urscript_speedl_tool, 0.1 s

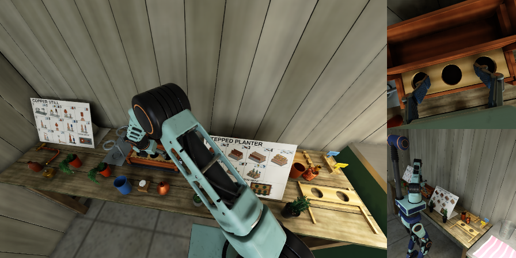R -232 694 478, 5 95 31, 99 0 -16, 115. Base. Camera 759, 0 71 71, 100 0 0

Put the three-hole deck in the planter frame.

speedl(in_tool([-0.005, 0.001, 0.015, 0.00, 0.02, 0.00]), a=5)
rq_move(60)
set_base([0.000, 0.000, 0.00])
